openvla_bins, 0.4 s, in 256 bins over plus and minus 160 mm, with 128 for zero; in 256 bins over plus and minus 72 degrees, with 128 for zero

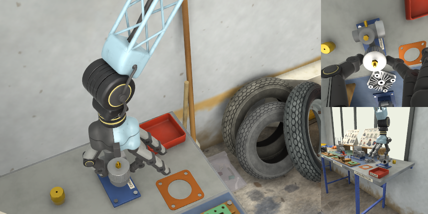R -102 147 1178, 1 70 72, 98 -13 11, 47, tips 0 -36 175, 30 113 166, 0 34 177, -30 111 168. Camera 1045, -1 -69 -72

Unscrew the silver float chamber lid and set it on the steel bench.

129 129 128 127 80 78 53 128 123 130 128 120 133 128 133 131 128 125 130
